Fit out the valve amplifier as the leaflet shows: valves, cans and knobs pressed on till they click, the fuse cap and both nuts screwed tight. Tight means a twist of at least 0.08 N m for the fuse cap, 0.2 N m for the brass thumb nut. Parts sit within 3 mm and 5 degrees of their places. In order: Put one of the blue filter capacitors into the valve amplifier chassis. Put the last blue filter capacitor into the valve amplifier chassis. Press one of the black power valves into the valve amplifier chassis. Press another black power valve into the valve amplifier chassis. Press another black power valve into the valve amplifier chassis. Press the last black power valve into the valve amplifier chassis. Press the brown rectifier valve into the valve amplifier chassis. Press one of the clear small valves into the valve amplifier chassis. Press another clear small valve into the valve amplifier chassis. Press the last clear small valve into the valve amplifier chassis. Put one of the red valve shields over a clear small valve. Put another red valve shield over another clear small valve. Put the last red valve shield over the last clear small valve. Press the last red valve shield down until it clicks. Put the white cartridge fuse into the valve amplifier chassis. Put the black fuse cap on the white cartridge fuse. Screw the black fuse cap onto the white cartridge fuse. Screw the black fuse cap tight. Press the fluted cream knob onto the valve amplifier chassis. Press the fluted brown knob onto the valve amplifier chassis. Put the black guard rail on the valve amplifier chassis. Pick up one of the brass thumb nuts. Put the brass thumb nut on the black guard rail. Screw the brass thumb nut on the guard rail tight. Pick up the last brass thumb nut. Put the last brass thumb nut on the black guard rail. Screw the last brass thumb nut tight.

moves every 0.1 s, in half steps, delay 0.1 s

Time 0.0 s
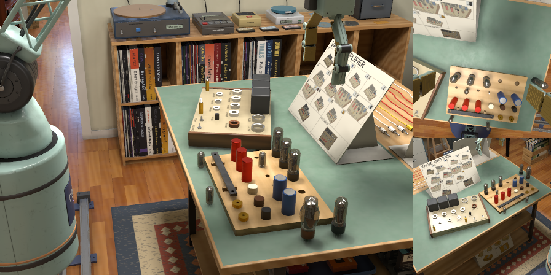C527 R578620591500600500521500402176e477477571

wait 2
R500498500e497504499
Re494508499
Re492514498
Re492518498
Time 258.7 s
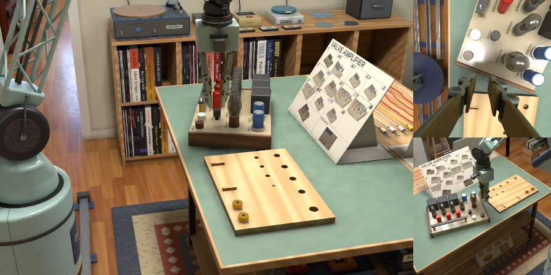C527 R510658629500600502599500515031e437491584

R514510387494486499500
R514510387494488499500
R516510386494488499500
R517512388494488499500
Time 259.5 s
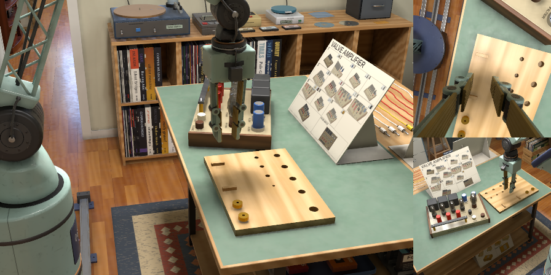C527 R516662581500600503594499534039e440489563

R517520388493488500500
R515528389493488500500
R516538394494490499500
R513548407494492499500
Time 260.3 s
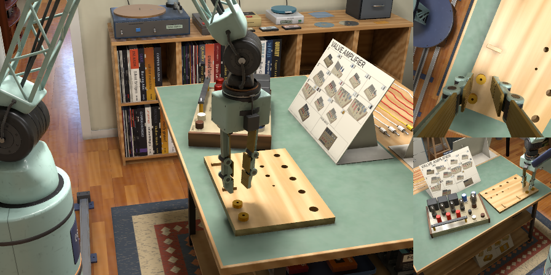C527 R521679544499600502589500545039e457496547

hold
R501502502
hold
hold
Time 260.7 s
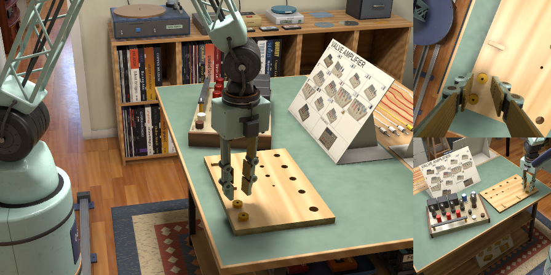C527 R521681544500600500589500545039e458497548

hold
R500512500
R500524500
R500532500
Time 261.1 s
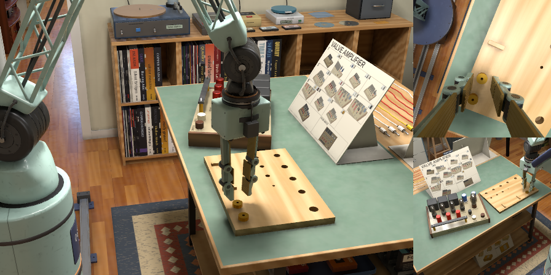C527 R521681544500600500589500545039e458497548

R500532500
R500526500
R500518500
R500508500
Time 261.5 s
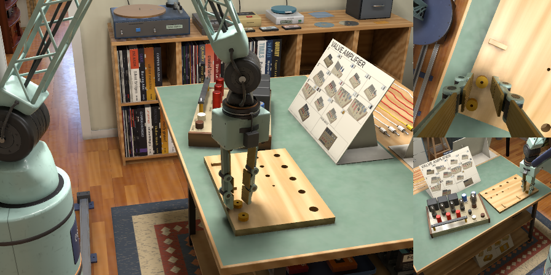C527 R521688544500600500589500545039e464500548

hold
hold
R500500500500498500461
R500502500
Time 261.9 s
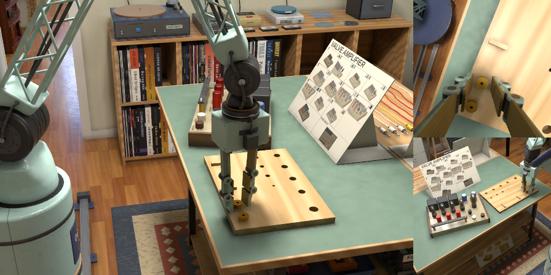C527 R521689544500600500589500545039e465501548

R500502500500500500500
hold
hold
hold
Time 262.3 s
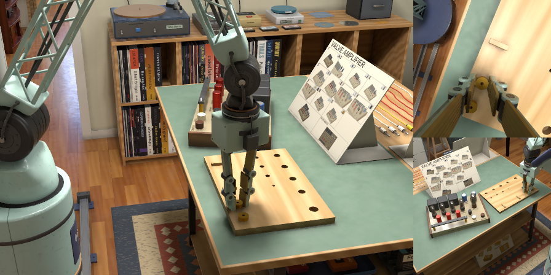C527 R521689544500600500589500545025e465501548

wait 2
R500490500
R500474500
R499452503
R498432508
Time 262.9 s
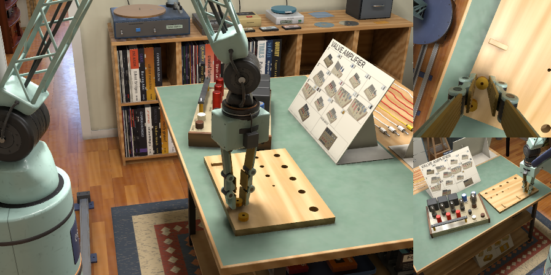C527 R521686544500600500589500545025e460498548

R496414519500498500500
R496406534501494502500
R495410554499486503500
R494422571499480503500
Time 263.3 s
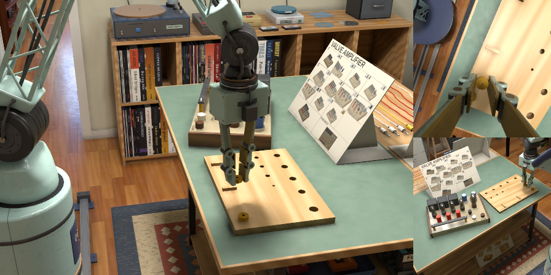C527 R520670548501600500588499547025e447492551

R491440585501474502500
R491454595504470502500
R490470605505468504500
R490482608504468502500
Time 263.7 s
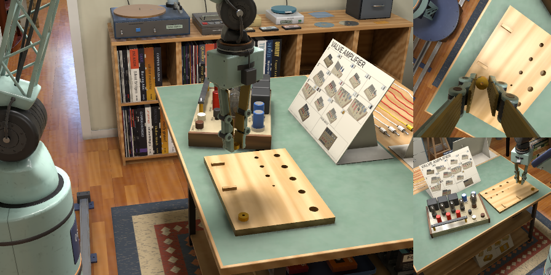C527 R519655565501600498578500562025e435487558

R491494609504468502500
R489500610506468501500
R489504610507468503500
R486502610507468503500
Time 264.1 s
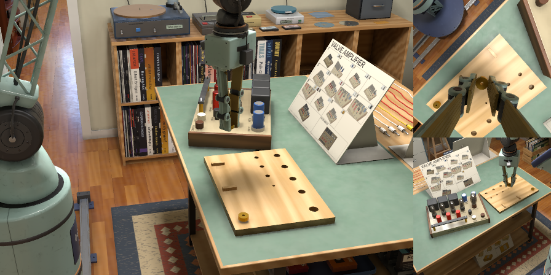C527 R516653591501600497559502581025e434487570

R489504610506470501500
R489504610506470501500
R489504610506468501500
R489504610506468501500
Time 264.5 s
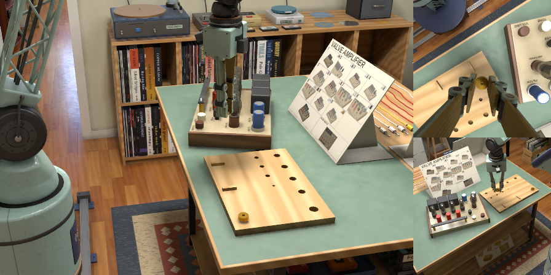C527 R514653615501600498539502592025e435489580

R489504610506468501500
R489504610506468501500
R489504610506468501500
R489504610504470502500
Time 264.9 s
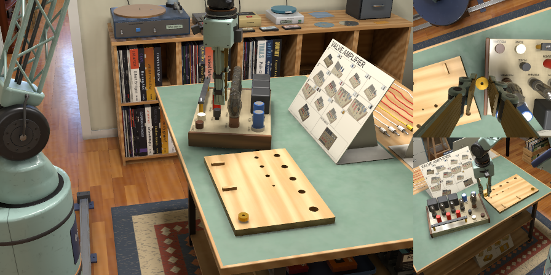C527 R512653635501600498519502598025e437491588

R489502610504470502500
R489506610506468501500
R489506610506468501500
R489504610506468501500
